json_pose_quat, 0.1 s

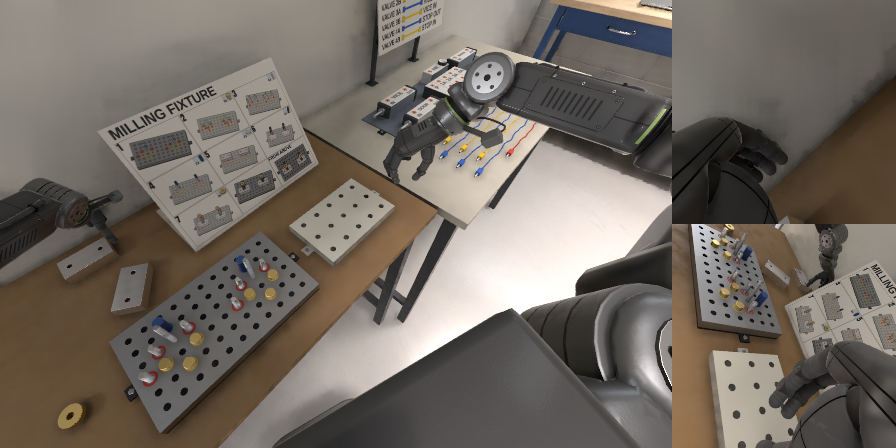R 431 -344 196, 0 1 -100, 42 91 0, 25, tips 12 21 104, 20 58 105, 6 58 105, -8 34 56, -18 33 50. L 720 261 44, 0 0 -100, -95 -31 0, 69, tips 13 1 104, 18 -80 105, 3 -80 105, -10 -80 102, -24 -81 89. Base. Camera 121 -35 582, 54 -28 -79, -45 -89 0
{"right": {"position": [0.431, -0.344, 0.196], "rotation": [0.001, -0.216, -0.976, -0.002], "gripper": 0.025, "thumb": [0.012, 0.021, 0.104], "index": [0.020, 0.058, 0.105], "middle": [0.006, 0.058, 0.105], "ring": [-0.008, 0.034, 0.056], "little": [-0.018, 0.033, 0.050]}, "left": {"position": [0.720, 0.261, 0.044], "rotation": [0.002, -0.808, 0.589, 0.000], "gripper": 0.069, "thumb": [0.013, 0.001, 0.104], "index": [0.018, -0.080, 0.105], "middle": [0.003, -0.080, 0.105], "ring": [-0.010, -0.080, 0.102], "little": [-0.024, -0.081, 0.089]}, "base": [0.000, 0.000, 0.000]}

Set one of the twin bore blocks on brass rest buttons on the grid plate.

{"right": {"position": [0.430, -0.344, 0.196], "gripper": 0.024, "thumb": [0.012, 0.020, 0.104], "ring": [-0.008, 0.033, 0.055]}, "left": {"position": [0.711, 0.273, 0.072], "rotation": [0.002, -0.811, 0.585, 0.001], "gripper": 0.072, "thumb": [0.013, 0.003, 0.104], "index": [0.018, -0.082, 0.105], "middle": [0.003, -0.082, 0.105], "ring": [-0.010, -0.082, 0.102], "little": [-0.024, -0.082, 0.088]}}
